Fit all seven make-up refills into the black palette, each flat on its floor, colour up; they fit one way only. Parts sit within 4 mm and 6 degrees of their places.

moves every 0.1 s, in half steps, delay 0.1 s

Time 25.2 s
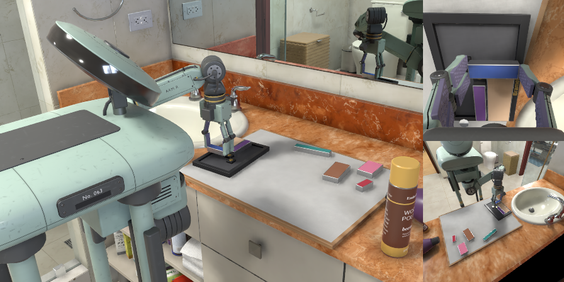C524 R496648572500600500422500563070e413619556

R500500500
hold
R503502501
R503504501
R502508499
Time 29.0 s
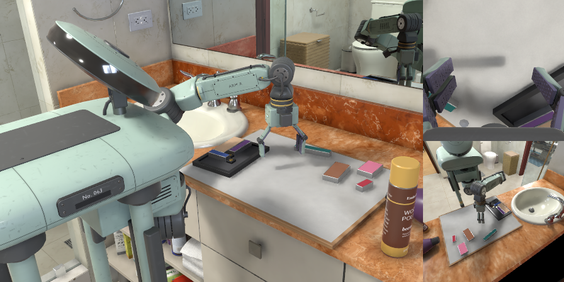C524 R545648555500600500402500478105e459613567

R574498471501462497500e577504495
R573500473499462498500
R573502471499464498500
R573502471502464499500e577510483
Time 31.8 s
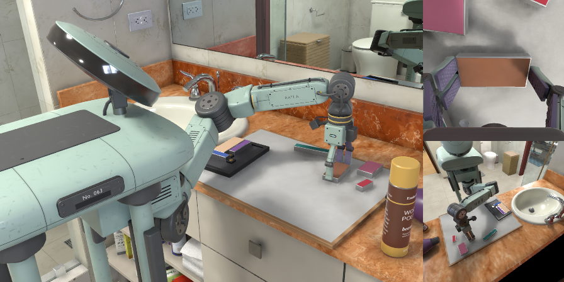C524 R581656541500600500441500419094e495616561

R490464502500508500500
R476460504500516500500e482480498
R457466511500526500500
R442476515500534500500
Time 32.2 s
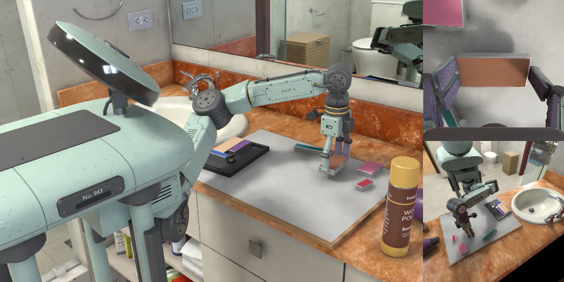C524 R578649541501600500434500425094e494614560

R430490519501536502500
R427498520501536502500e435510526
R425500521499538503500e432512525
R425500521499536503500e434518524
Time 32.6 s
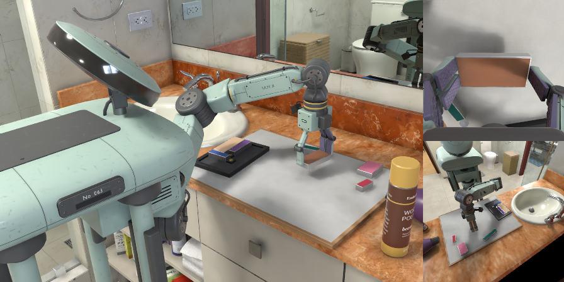C524 R563647545501600501417501445094e481614565

R425500521501536502500e436522523
R425500521500538500500e435524520
R425500521498536501500e436526517
R425500521499536503500e428512507
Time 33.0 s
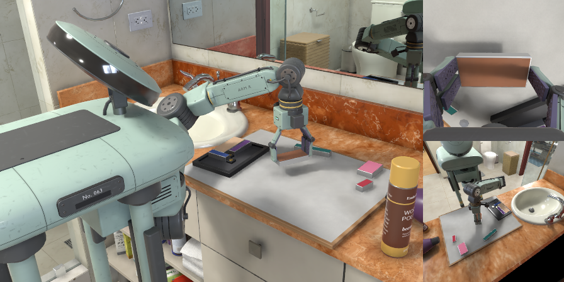C524 R547647550501600500405501469094e467618570

R425500521501538502500e423500500
R424500519501538502500e425504498
R422500520501536502500e421502493
R425500521499536503500e421504488
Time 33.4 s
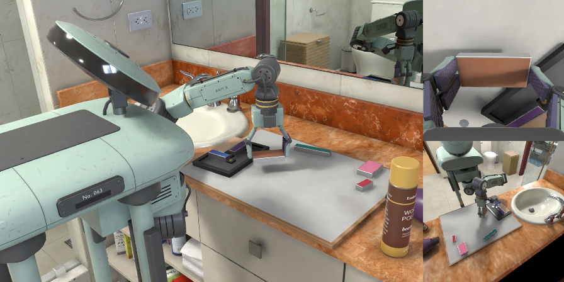C524 R531647554501600501400501497094e451621571

R427498520498536501500e421498482
R425500521500538500500e416492473
R424500519501538502500e417494471
R424500519501536502500e423500469
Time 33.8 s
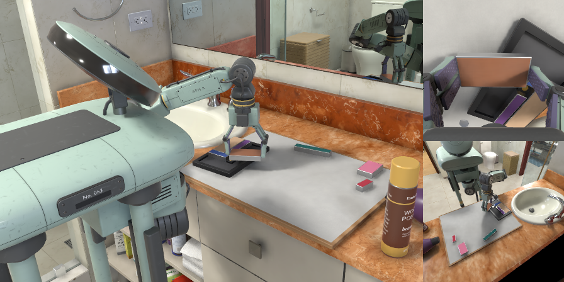C524 R515647558501600500403501523094e433620567

R425504521501536502500e425498464
R427506520500538500500e423496458
R438506516498538501500e437496461
R452508513498534501500e455500470
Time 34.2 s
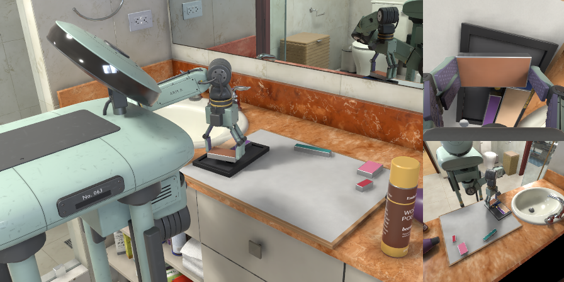C524 R499648562501600500413501549094e416620559

R469508509501526502500e472506482
R482504504501516502500e488510496
R492502503500508500500e498506501
R498502501500502500500
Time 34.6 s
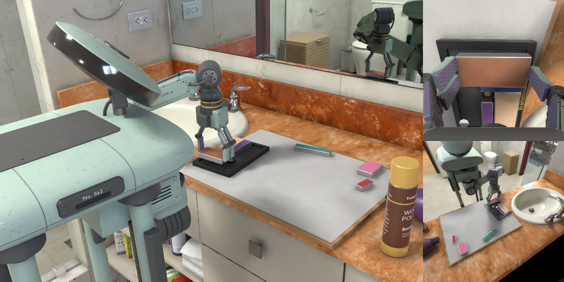C524 R493649563500600500422500563094e410622555

R500500500
hold
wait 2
R502502499
R503504501
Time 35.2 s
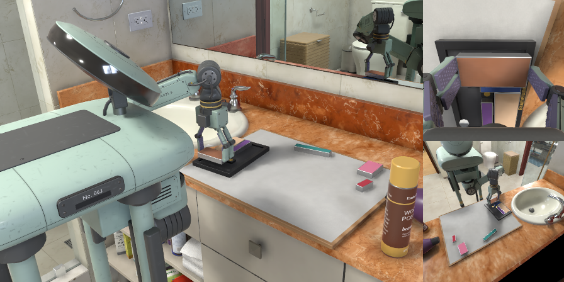C524 R493649564500600500422500563094e409622555

R503508501
R500510500
R500510500
R501510502
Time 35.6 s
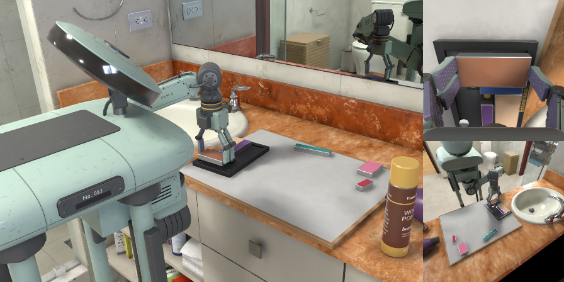C524 R493651564500600500422500563094e410623555

R501510502
R500512500
R500510500
R498510501
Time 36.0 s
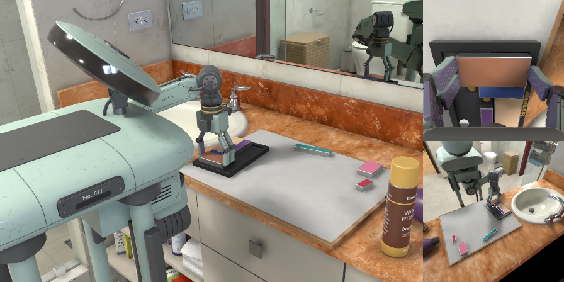C524 R493653564500600500422500563094e409624556

hold
hold
hold
R500502500500500500510
R500502500500500500506
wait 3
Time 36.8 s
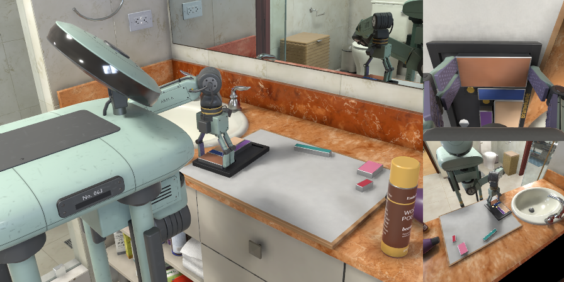C524 R493654564500600500422500563094e409625556

R500500500
R500494500
R500486500e502486495
R508478497500502500460
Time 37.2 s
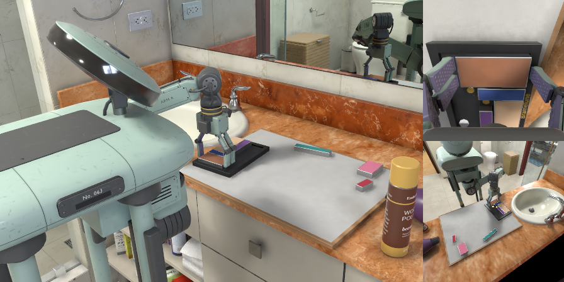C524 R493654564500600500422500563100e409625556

R522472490500502500460
R546474479500504500460
R571480468500506500460e563462520
R591488458500508500460e578456521
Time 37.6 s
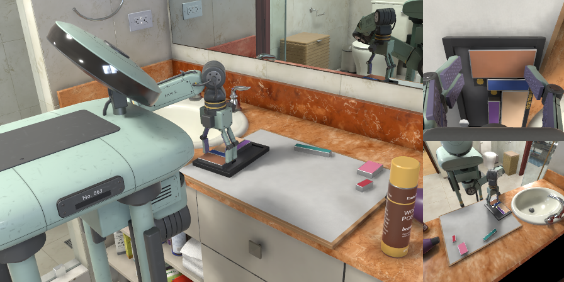C524 R498649562500600500423500564082e414620557

R600494453500508500460e589458521
R602500452500508500500
R604500451501506497500e610494534
R606500451501506497500e615498528
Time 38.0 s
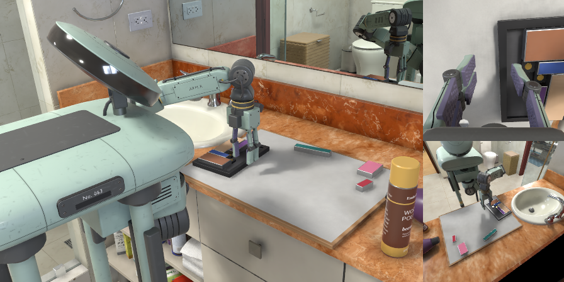C524 R518647553499600500427500568046e432612562

R606502451499508498500e620506524
R604500451500508500500e623508515
R604500453499508498500e616502502
R606502453499508498500e610490487
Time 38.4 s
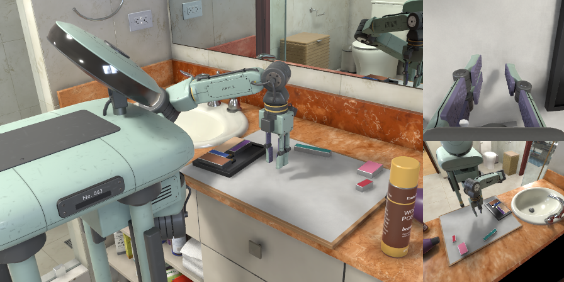C524 R540647542499600500431499572033e458612567

R606500451501508497500e616504485
R602500452501508497500e617520483
R606502451499508498500e615514471
R606504453499506498500e604504460
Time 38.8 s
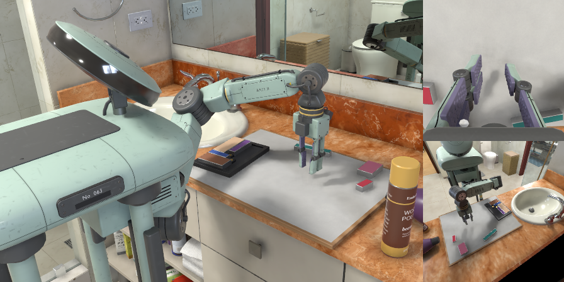C524 R562647532500600500435500576033e483613564

R606502453501508497500e601500450
R593506457501508497500e587504451
R577508466501508497500e570506457
R556506478499506498500e548506468
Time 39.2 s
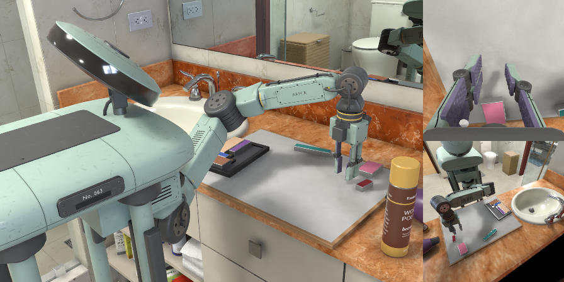C524 R584648522499600500439500579033e504614554

R534504488
R516502496
R506502500502502499500
hold
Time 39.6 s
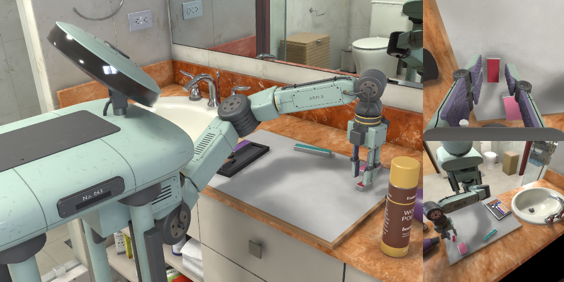C524 R592649519500600500441500581033e512615549

R500500500
hold
hold
R498514501
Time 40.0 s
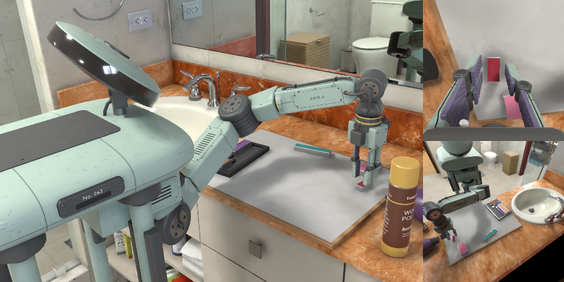C524 R593649519500600501442499582033e512615549

R498526501
R498528501
R500522500497500499487
R500512500
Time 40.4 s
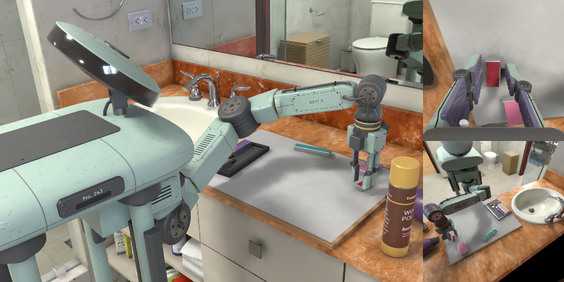C524 R592653519500600501442499582033e512617550

R500506500
hold
hold
R500502500500500500492
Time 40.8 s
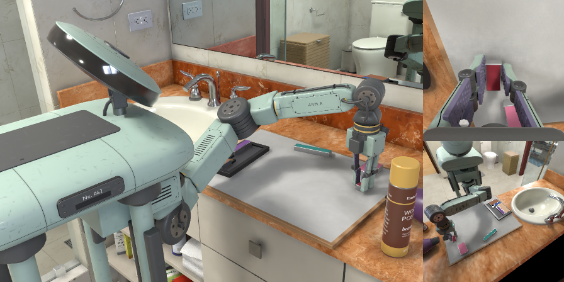C524 R592654519500600500442501582023e511618551

hold
hold
hold
R500494500
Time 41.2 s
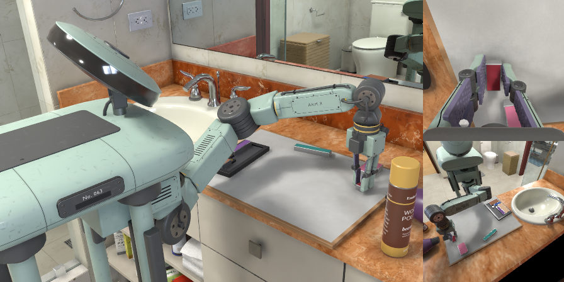C524 R592654519501600500442501582022e511618551

R500482500
R493468505500498500500e493480494
R481460511
R458464526500494500500
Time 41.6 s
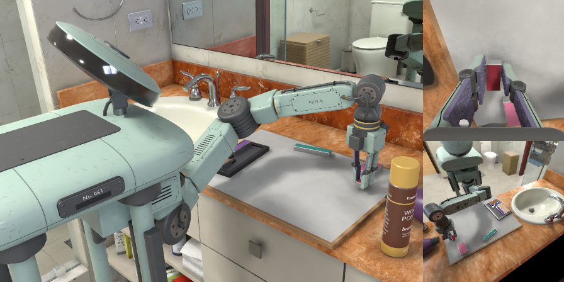C524 R592651519500600500442500581022e511616551

R434474541500492500500e438486535
R416484554501492502500e417488545
R405492560501492502500e407496549
R403500561501492502500e403504548
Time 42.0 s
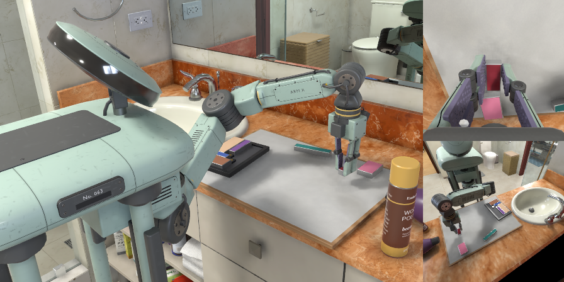C524 R579645527501600500438500578022e499613557

R403502561499492503500e401508543
R401500562499492503500e400510535
R403500561499492503500e400514528
R402500564501492502500e398518524
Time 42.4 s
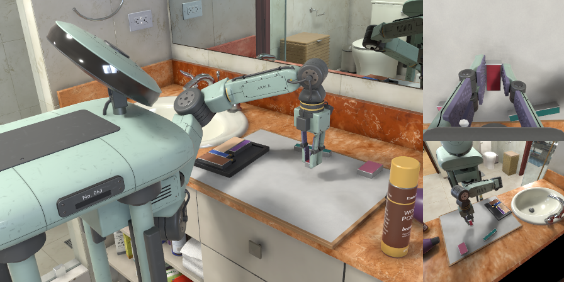C524 R559645539501600500433500575022e477614566

R401500562501492502500e400518517
R403500561499492503500e402520510
R403502561498492501500e402524506
R404502563500492500500e397508491
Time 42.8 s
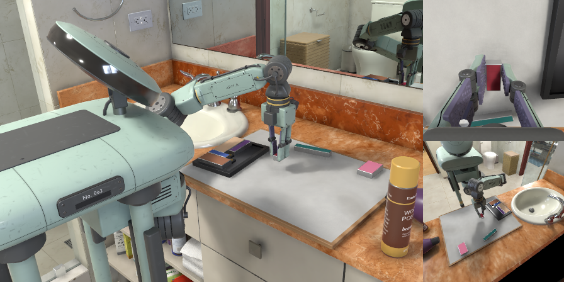C524 R538645552501600500429500570022e456618570

R402504564501492502500e392498478
R410506556501492502500e409504478
R429510545501492502500e430510483
R450510533501492502500e446496479
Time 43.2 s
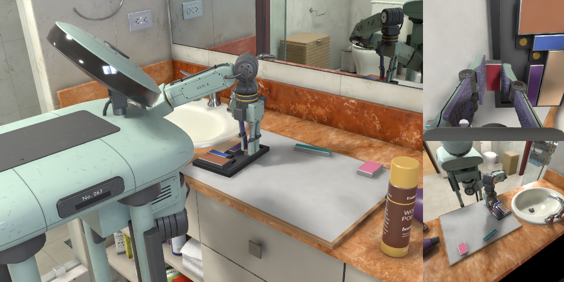C524 R517646565501600500425501566022e434620567

R469506520e465486479
R484502510500498500500e479486484
R495502504500498500500
hold
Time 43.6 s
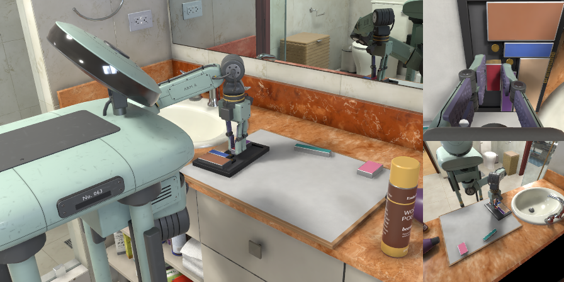C524 R510647570500600500423500563022e426619563

hold
hold
R500502500
R500504500
R502506499
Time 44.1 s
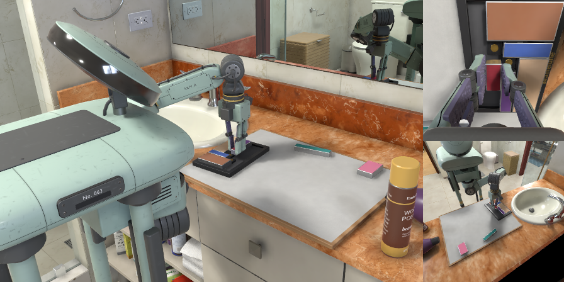C524 R510648570500600500422500563022e425619563

R500508500
R500512500
R498512501
R498512501
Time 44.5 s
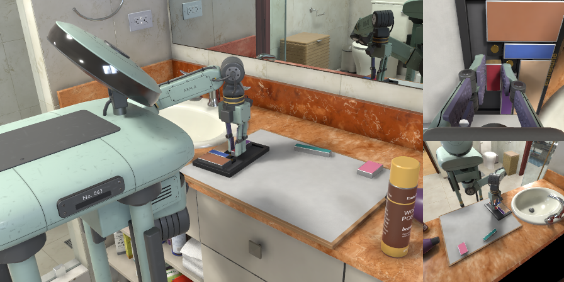C524 R510649570500600500422500563022e425620563

R500510500
R497510499
R497508497
R497506499
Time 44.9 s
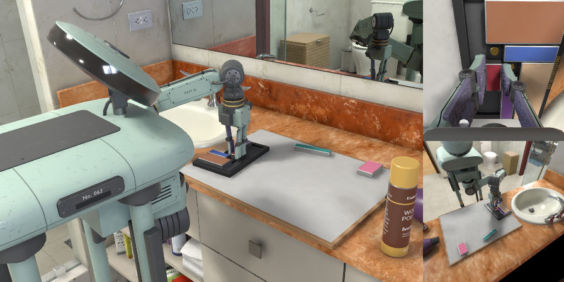C524 R509652570500600500422500563022e425621563

hold
hold
R500502500500500500510
R500502500500500500505
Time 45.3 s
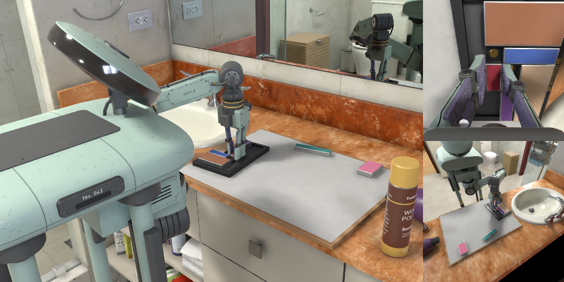C524 R509652569500600500422500563022e424621563

hold
hold
R500496500
R500490500
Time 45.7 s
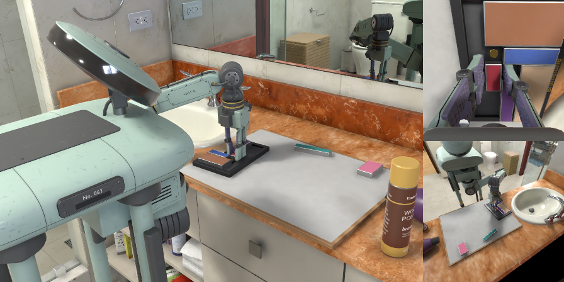C524 R509653569500600500422500563027e424622563

R508484497500496500540e507484495
R519480493500488500540e518474496
R538480488500478500540e533466498
R563486481500470500540e553460500
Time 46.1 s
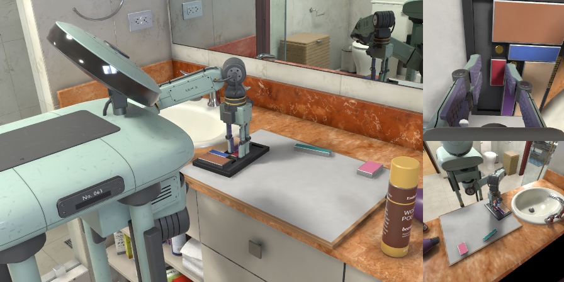C524 R512649569500600500419500558038e426619563

R581492477500464500539e572462504
R590496473500462500500e587484517
R592498473500462500500e590496520
R592502473500464500500e595508521
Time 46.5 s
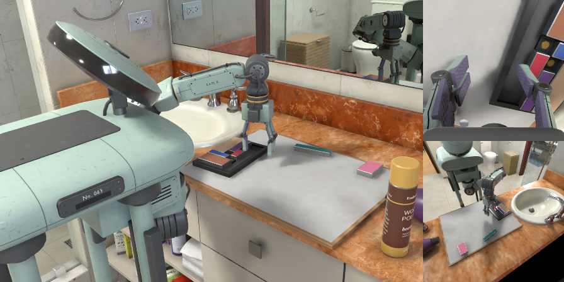C524 R529647564500600500406500535073e440612564

R593500470501464497500
R592500471501464497500e591502505
R592498473501462497500e594506500
R592500473499462498500e593500492
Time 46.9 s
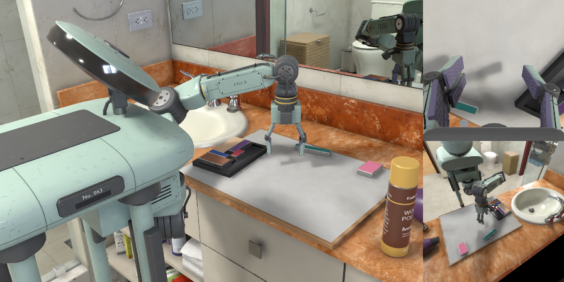C524 R549647558500600500400500509081e460612567

R592502473500464500500e589490480
R594500472501464497500e592498479
R592500473501464497500e592512479
R594500472499462498500
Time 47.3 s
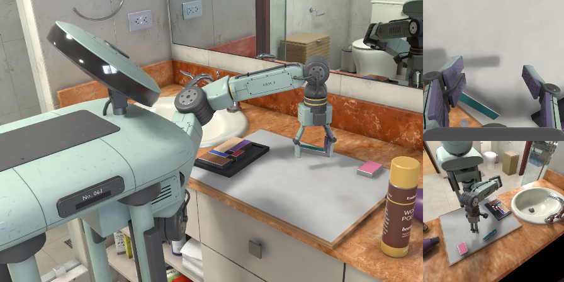C524 R568647552500600500402500482081e481612564

R594500472500462500500
R592500473502462499500
R594502472501462497500e585500448
R594506472501462497500e585502441
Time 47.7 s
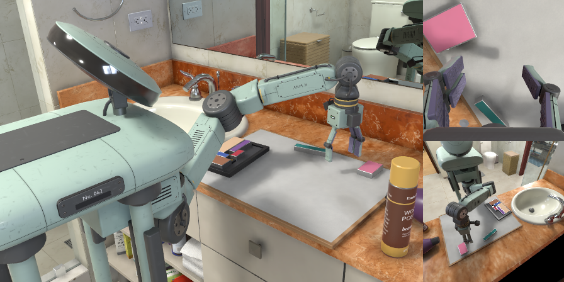C524 R588647546499600500411499455081e501614556

R583508476501464497500e575508443
R571510478501464497500e566512448
R548510487501470497500e544510463
R530508493501478497500e526504478
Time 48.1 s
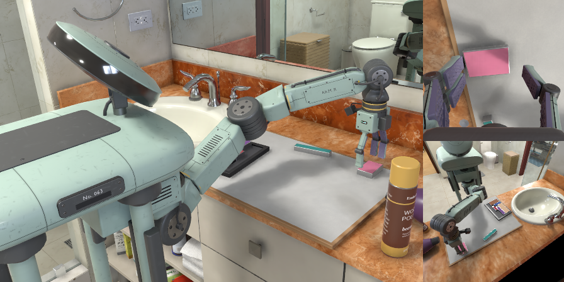C524 R605649541499600500426499433081e518615544

R516506498501488497500
R506502500500496500500
hold
hold
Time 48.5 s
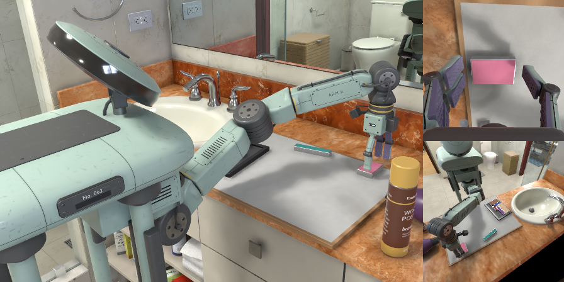C524 R608650540500600500431500427081e522616540

hold
R498512501
R498522501
R501524502
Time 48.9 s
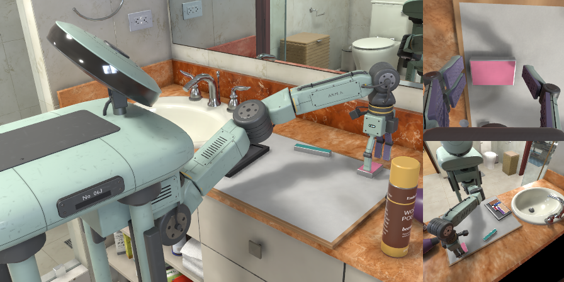C524 R608652540500600500431500427081e522617541

R500520500500500500487
R500512500
R500506500
hold
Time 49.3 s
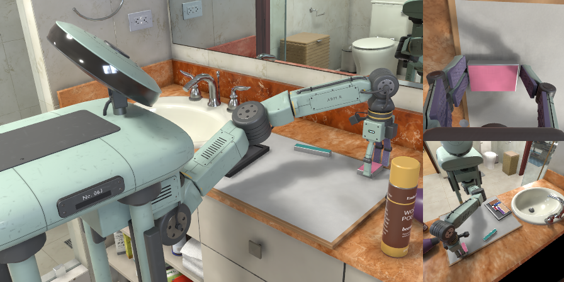C524 R608655540500600500431500427071e521618543

R500502500500500500492
hold
hold
hold
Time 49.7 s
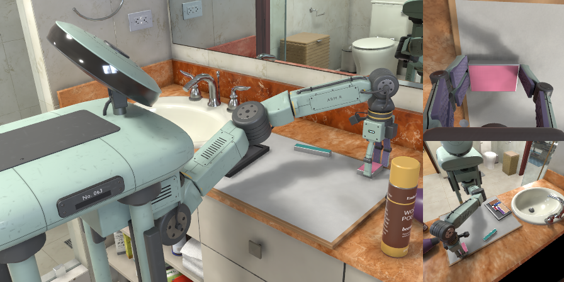C524 R608655540500600500431500427070e521618543

R500500500
R500488500
R498476501
R487464505
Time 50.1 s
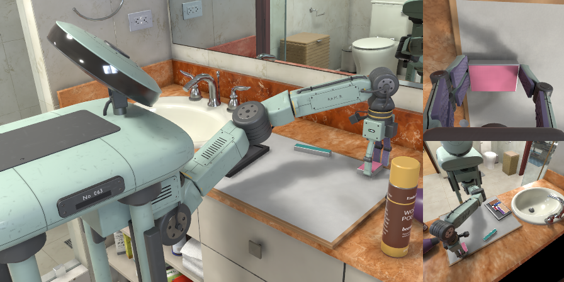C524 R608654540500600500431500427070e521618543

R471460515
R445466529500498500500e445472535
R424478536e421472552
R408488546500496500500e406478562
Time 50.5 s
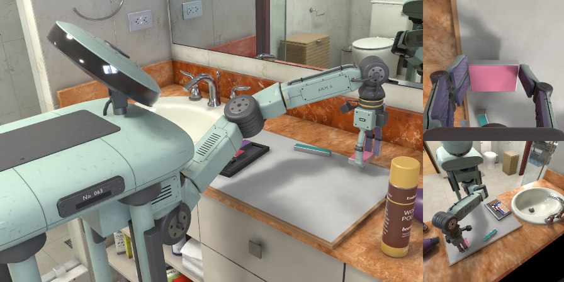C524 R599647544500600501432501427070e516614545

R405494548e404486558
R404500546e408504557
R402502546499498503500e412518556
R401502549499496503500e411518548
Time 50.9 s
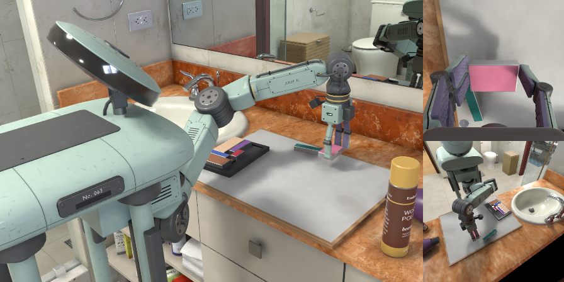C524 R579645554501600501433501426070e495611558

R402500551e405508537
R401500549498498501500e403504527
R401500549e404506522
R402500546499498503500e408510517
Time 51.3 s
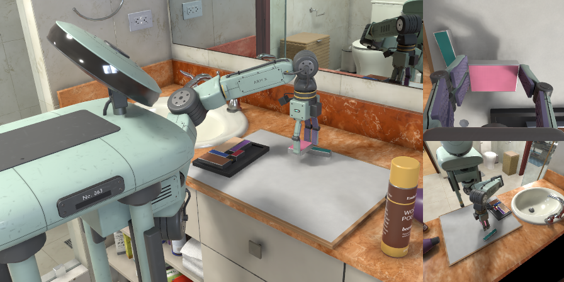C524 R558646564501600500434501424070e475613566

R404500546501496502500e412508511
R405504548e411512507
R405506548e411512501
R417508541498498501500e423502492
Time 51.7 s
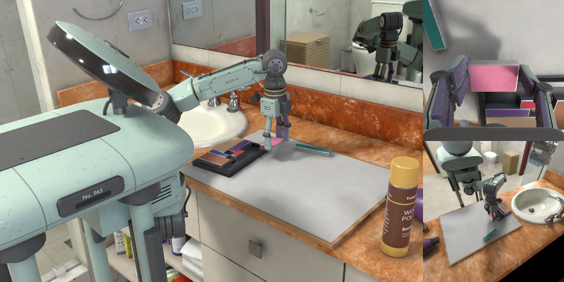C524 R538646574501600501436501423070e455616569

R436508530e442500492
R460506519501498502500
R477506513501498502500
hold
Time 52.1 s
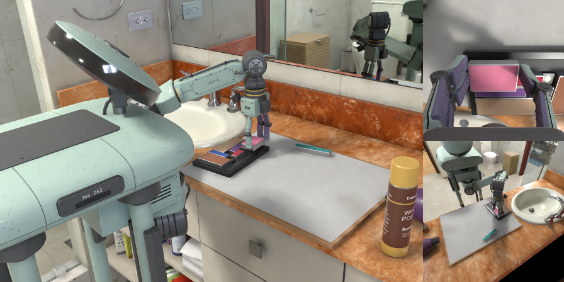C524 R526648579501600500437501423070e442617567

hold
hold
R500502500
R500504500
R501506502
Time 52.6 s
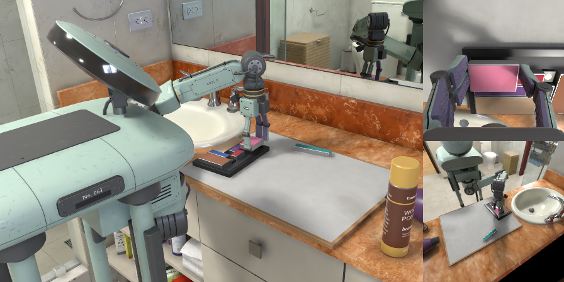C524 R525648580500600500437500422070e441617567

R500508500
R498512501
R496512501
R498510501
